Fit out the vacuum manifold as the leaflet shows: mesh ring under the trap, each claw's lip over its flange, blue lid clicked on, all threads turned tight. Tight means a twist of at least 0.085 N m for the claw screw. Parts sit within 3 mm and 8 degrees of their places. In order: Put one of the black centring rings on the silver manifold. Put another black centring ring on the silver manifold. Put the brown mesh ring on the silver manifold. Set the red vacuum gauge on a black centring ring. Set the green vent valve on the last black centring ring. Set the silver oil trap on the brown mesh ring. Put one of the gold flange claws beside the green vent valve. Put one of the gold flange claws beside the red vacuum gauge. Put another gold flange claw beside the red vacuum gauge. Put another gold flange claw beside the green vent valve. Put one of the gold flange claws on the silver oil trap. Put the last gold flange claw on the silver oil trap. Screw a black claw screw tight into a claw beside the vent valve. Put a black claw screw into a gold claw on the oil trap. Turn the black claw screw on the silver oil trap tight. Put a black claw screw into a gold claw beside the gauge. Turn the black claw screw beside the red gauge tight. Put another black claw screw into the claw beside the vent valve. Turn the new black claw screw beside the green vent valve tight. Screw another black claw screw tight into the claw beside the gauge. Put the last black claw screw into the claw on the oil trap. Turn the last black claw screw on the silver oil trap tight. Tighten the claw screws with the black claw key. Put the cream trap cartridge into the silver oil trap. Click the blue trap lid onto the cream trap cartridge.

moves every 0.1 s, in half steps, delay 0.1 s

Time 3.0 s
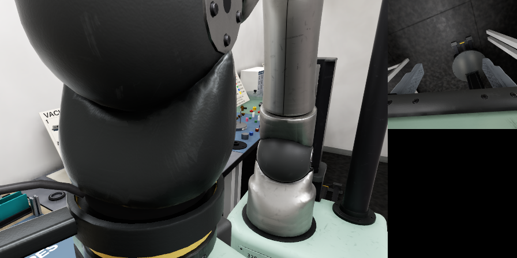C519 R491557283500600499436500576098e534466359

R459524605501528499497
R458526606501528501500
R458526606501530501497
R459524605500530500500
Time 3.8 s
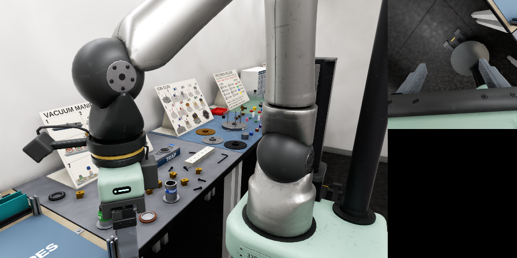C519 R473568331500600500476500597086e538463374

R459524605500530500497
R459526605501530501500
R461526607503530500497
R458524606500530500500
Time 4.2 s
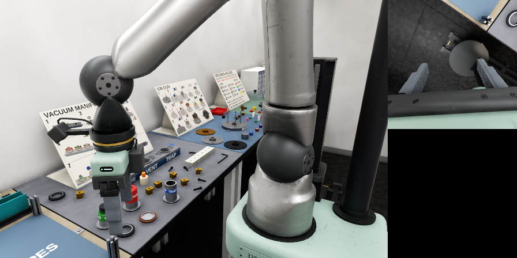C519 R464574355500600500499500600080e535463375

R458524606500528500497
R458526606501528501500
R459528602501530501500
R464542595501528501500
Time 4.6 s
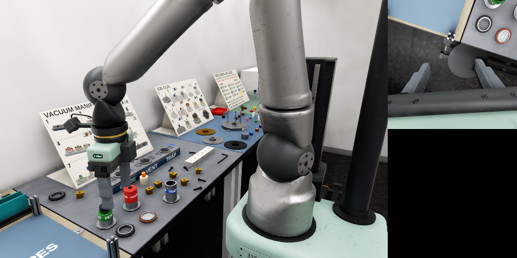C519 R455580378500600499522501598077e524465374

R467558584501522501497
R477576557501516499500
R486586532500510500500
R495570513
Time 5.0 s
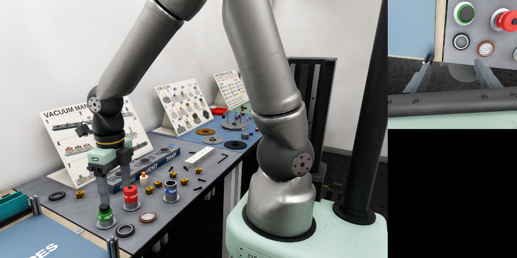C519 R449594394501600500536500593074e506472372

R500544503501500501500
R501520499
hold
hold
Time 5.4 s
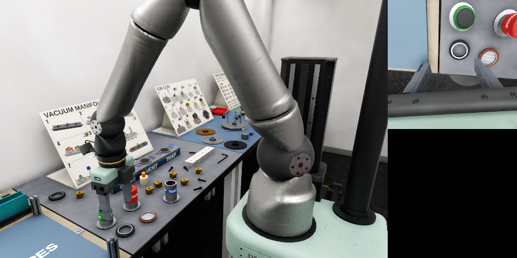C519 R449603395500600500537500593074e502474372

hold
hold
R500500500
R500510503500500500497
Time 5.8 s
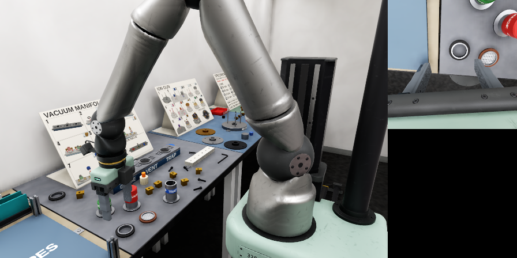C519 R449603395500600500537500593074e502474372

R501526507
R505550511500500500494
R509578519
R507582519
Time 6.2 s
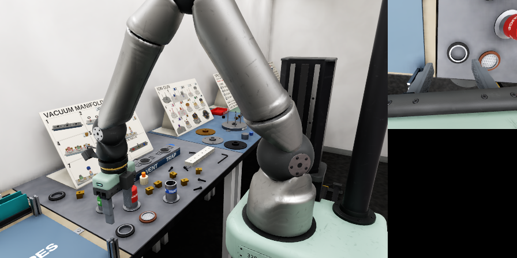C519 R450611397500600500537500593065e493479374

R504562510
R503534503
R501512501500500500500
R500502500
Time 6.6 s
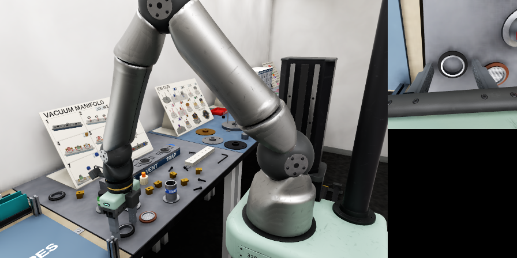C519 R451623399500600500537500593065e487484377

hold
hold
R500500500500500500460
R500500500500500500460
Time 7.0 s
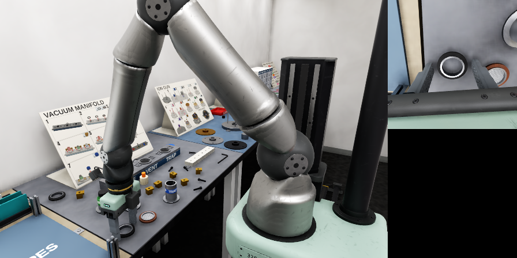C519 R451623399500600500537500593051e487484377

R500500500500500500460
R500500500500500500490
R500500500500500500490
R500500500500500500490
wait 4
R500484500
R499464501
R498438507
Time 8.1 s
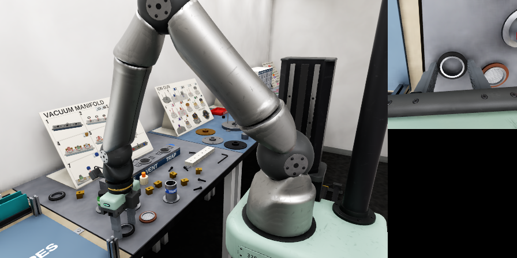C519 R450620399500600500537500593050e490482376

R494422520500502500500
R486424544500504500500
R477438569500506500500
R472462593499510499500
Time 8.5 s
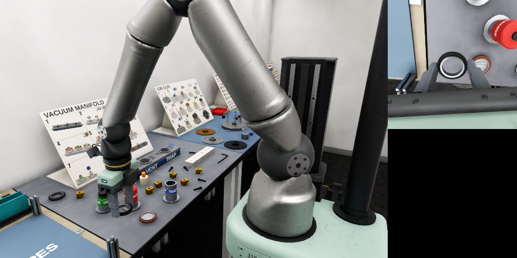C519 R448604406500600500539500592050e498476378

R468484608500512500500
R465498614501510499500
R466500615501510499500
R466502615501510501500
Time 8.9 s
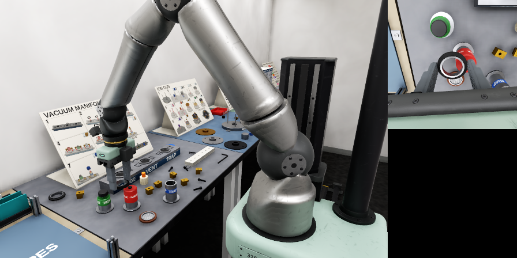C519 R441601430501600500546500589050e490482388

R465502614501510501500
R466502610500510500500
R469506604500510500500
R475526581501508501500
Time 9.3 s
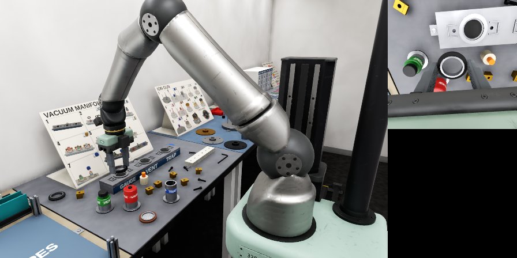C519 R434601455501600500553500585050e481492401

R483546552501506501500
R492548524
R498538507
R500520500
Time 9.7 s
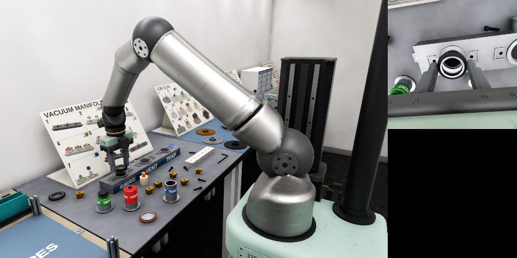C519 R431610465501600500556500583050e476500407

R500508500
hold
hold
R499500499
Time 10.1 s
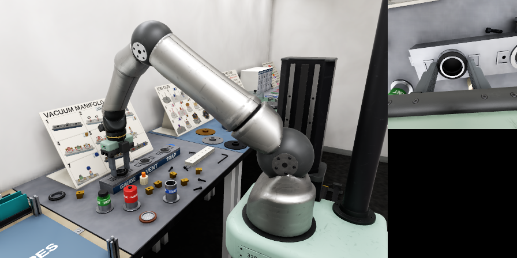C519 R431612465500600500556500583050e476501407

R499502499
R499508499
R500510500
hold
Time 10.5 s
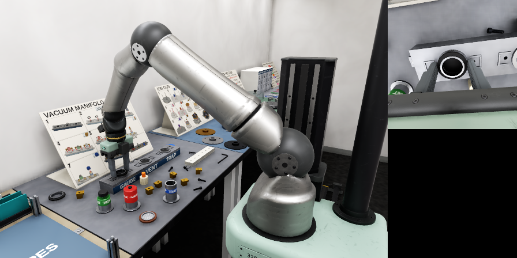C519 R431613465500600500556500583051e476501407

hold
R501502501
R501498501
R503500500
R501504499
R500504500
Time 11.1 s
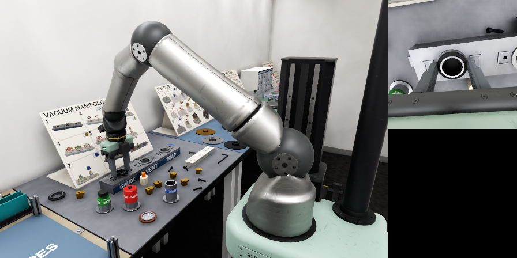C519 R431613465500600500556500583051e476501407

hold
hold
R500500500500500500512
hold
hold
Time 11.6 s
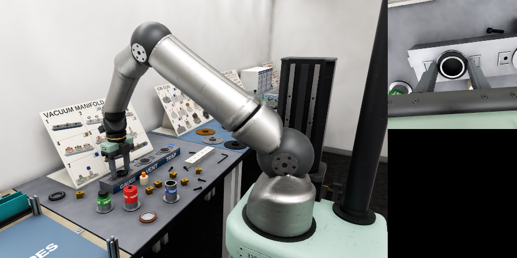C519 R431613465500600500556500583063e475501407

hold
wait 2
R499484499
R492468497500504500500
R472468488500514500500
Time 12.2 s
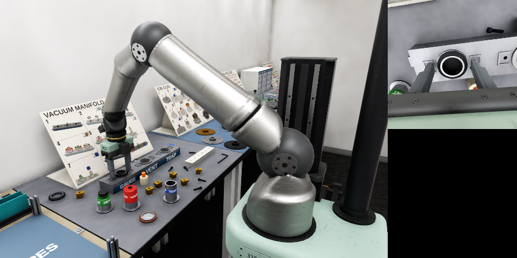C519 R430611465500600500556500583062e476500406

R447476476500526500500
R419488464500538500500
R399496455500548500500
R392502451500552500500
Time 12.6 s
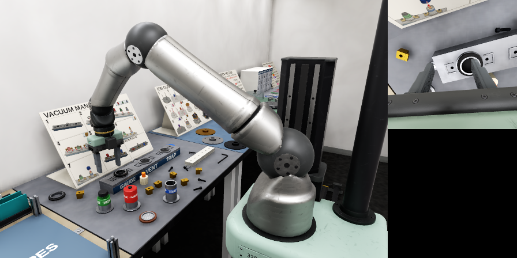C519 R416606459500600500574500567063e470506400

R391502449501552501500
R391500452501552501500
R396504452499550501500
R419522464499540501500
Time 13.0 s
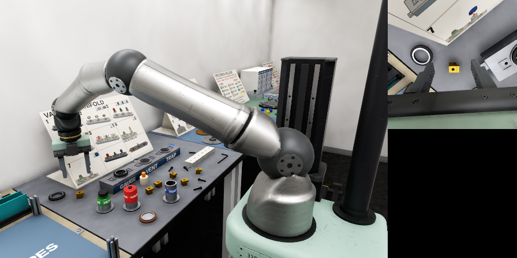C519 R392606448501600500594499533063e460522397

R444540476500528500500
R469544488500514503500
R490538496500504503500
R500522500
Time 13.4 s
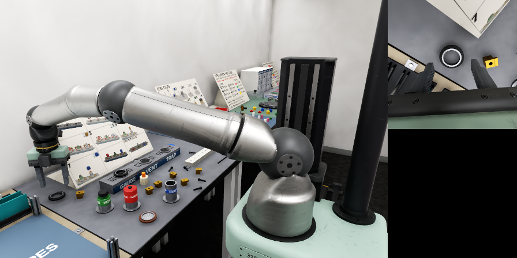C519 R382614443500600500599500516062e457533398

hold
hold
hold
hold
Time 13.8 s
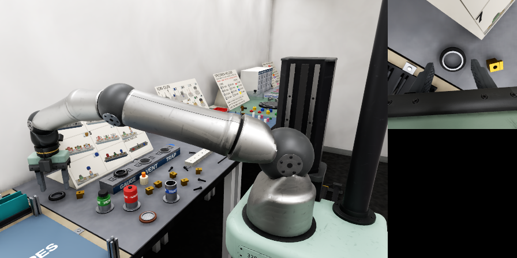C519 R382616443500600500599500516062e457534398

hold
R500512500
R500526500
R500532500
R500528500
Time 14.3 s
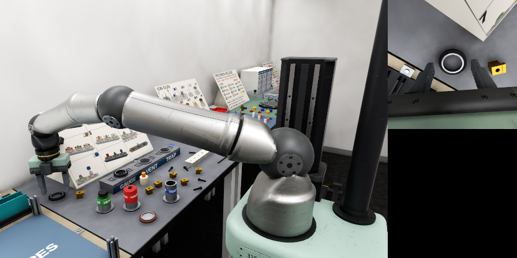C519 R382621443500600500599500516062e456536398

R500514500
R500504500
hold
hold
R500500500500502500460
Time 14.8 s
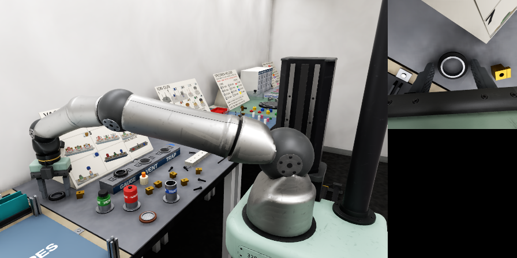C519 R382623443500600500599500516062e456537398

R501500501500502500460
R500500500500500500460
R500500500500500500490
R501500499500500500490
R500500500500500500490
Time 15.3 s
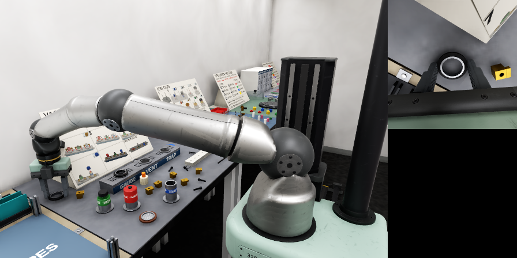C519 R382623443500600500599500515051e456537398

R500500500
hold
hold
hold
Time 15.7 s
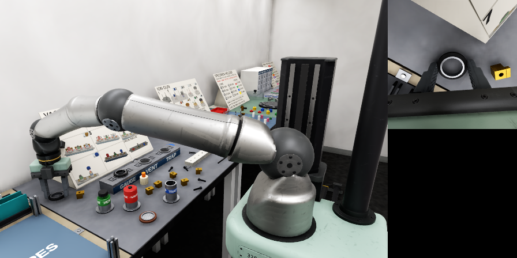C519 R382623443500600500599500515051e456537398

hold
R500484500
R500464500
R506436506
R515420513
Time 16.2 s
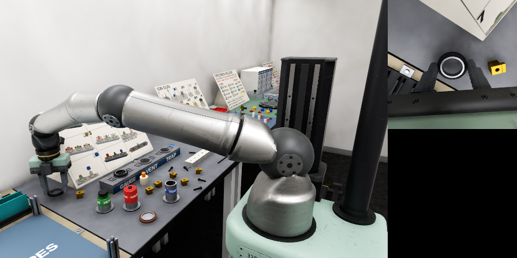C519 R382615443500600500599500515051e457532398

R538422528
R560438542
R578462558499498499500e527440505
R590484569
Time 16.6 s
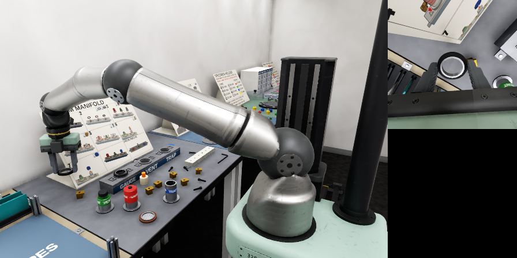C519 R395601452500600500599500516051e462518398

R594496573
R597498573501500499500
R596500572
R596500572
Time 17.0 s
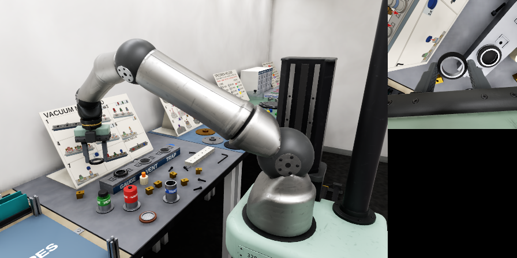C519 R416601468500600500599500516051e469508404

R594500573
R594500573
R593502572
R588506566501498499500
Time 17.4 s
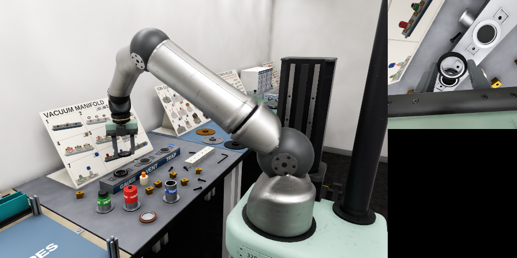C519 R437601484500600500599500516051e476503413

R568526551
R544544532
R521548516
R506540506
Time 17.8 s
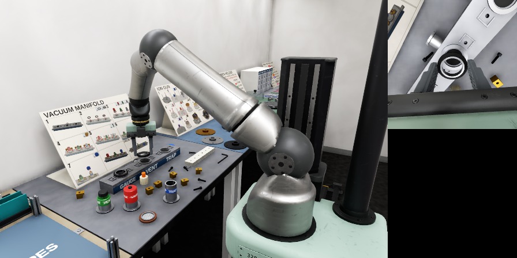C519 R448609492501600500599499517051e478506420

R500522500500500500500
hold
hold
hold
R500506500
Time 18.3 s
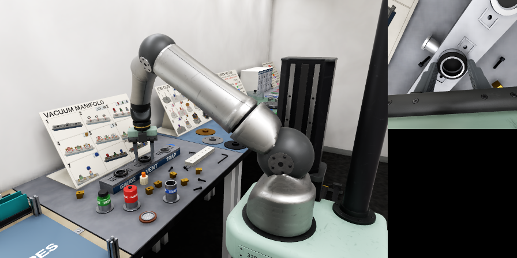C519 R448612492501600500599499517051e477507420

R500512500
hold
R500502500
hold
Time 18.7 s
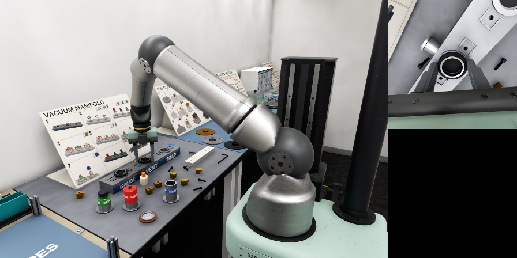C519 R448613493501600500599499517051e477508421

hold
R500500500500500500512
hold
hold
hold
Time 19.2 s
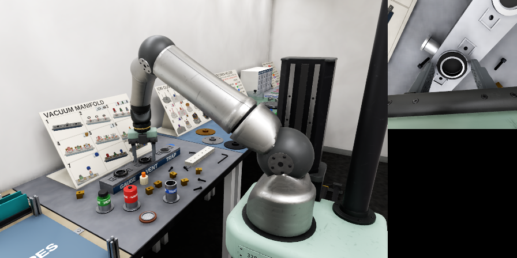C519 R448613493501600500599499517063e477508421

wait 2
R500486500
R500470497
R503454483500496500500
R506448466500492500500
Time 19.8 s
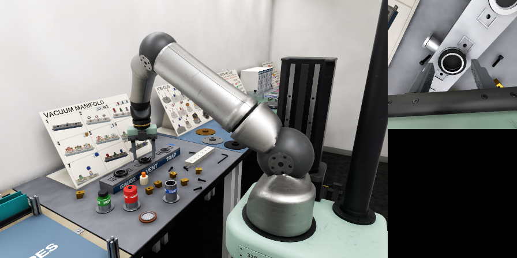C519 R448608491501600500598499518063e478504418

R513460435500484500500e517448448
R519482410500478500500e520446437
R520494396500474500500
R521498392499474499500
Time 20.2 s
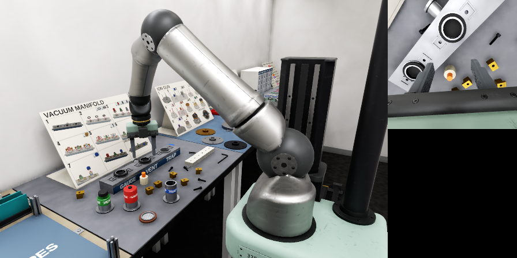C519 R452602473500600501594500533063e483492405

R524500389499474499500
R524500389499472499500
R521500389500472500500
R521500389500474500500
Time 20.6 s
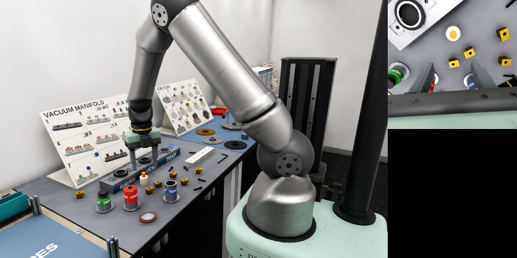C519 R457602448500600501585500552063e492481392

R524500389499474499500
R522502390497474500500
R520508396499474499500
R518520408500476500500
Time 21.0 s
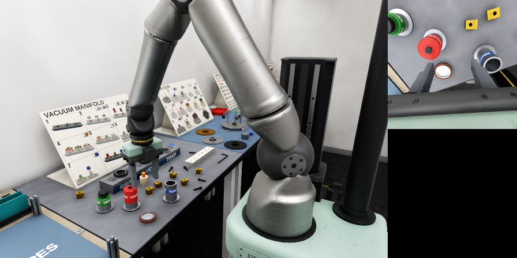C519 R461603424500600500573500568063e502474383

R514544434500484500500
R509560461499492499500
R502556482499496499500
R500538494
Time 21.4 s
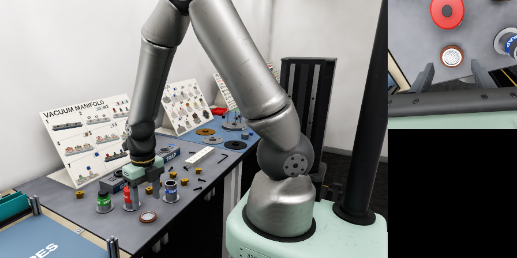C519 R463614414501600500567499574063e497477382

R501520499
hold
hold
hold
hold
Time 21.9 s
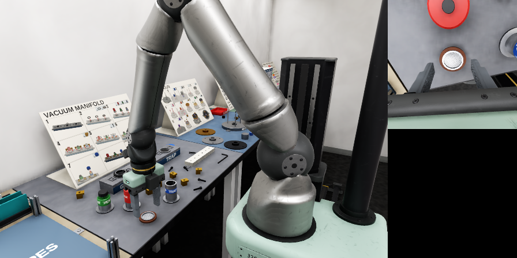C519 R464616413500600500567500574063e495478383

hold
R500500503
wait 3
R500512500
R500524500
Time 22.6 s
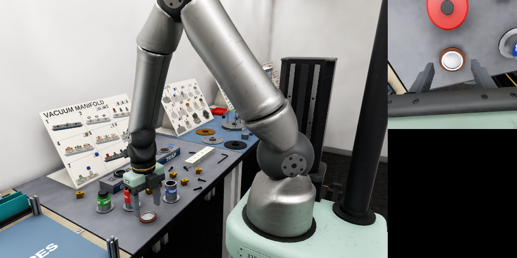C519 R464617414500600500567500574063e494479383

R500530500
R501528499
R500516500
hold
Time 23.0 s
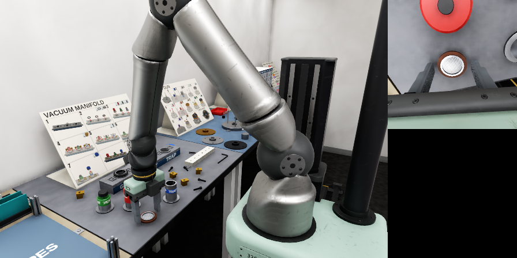C519 R464623414501600500567500574063e490482386

hold
R500500500499500501460
R500500500499500501460
R500500500500498500460
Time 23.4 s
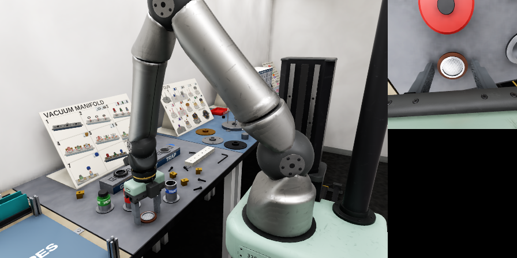C519 R464623414500600500567500574051e490482387

R501500499500498500490
R501500499500500500490
R500500500500500500490
hold
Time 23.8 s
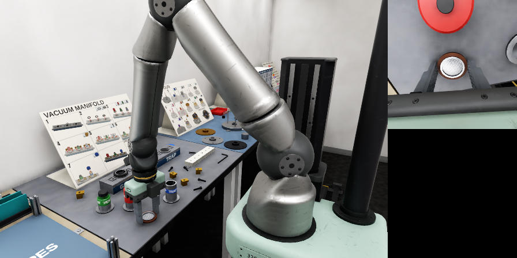C519 R464623414500600500567500575050e490482387

hold
hold
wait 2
R500484500
R499466501
